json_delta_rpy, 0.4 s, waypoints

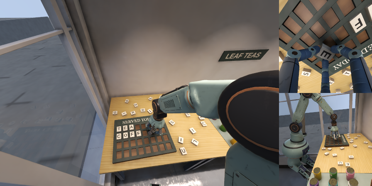R 378 157 76, 3 3 -100, 81 58 5, 31, tips 0 -23 146, 20 11 146, -21 12 146. Base. Camera 62 220 671, 74 9 -66, 12 -99 0

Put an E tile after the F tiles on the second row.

{"arm": {"position": {"x": -11.6, "y": 58.7, "z": -14.4}, "rotation": {"roll": 3.1, "pitch": 1.0, "yaw": -19.1}, "grip": 0.11, "thumb": {"thumb_x": 0.0, "thumb_y": 6.1, "thumb_z": -2.1}, "index": {"index_x": -9.8, "index_y": -4.3, "index_z": -4.0}, "middle": {"middle_x": 9.9, "middle_y": -5.1, "middle_z": -4.2}}, "base": {"forward": -0.2, "left": 0.0, "turn_left": 0.0}}
